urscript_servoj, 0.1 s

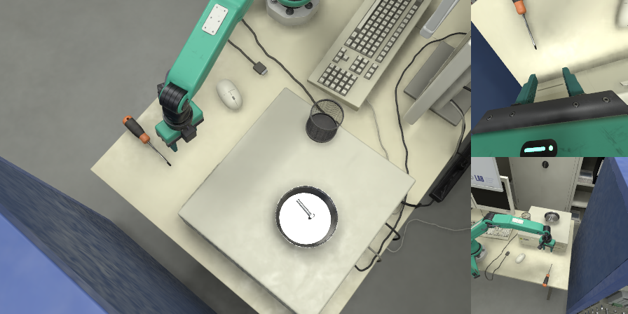R joints 36 44 59 71 -72, 496 -366 172, 8 -6 -100, -58 81 -9, 50. Camera 903 -245 1289, -30 1 -96, 10 99 -2
servoj([0.6356, 0.7750, 1.0320, 1.2407, -1.2573])
rq_move(138)

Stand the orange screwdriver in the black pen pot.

servoj([0.7463, 0.8389, 0.9904, 1.2487, -1.3857])
rq_move(122)
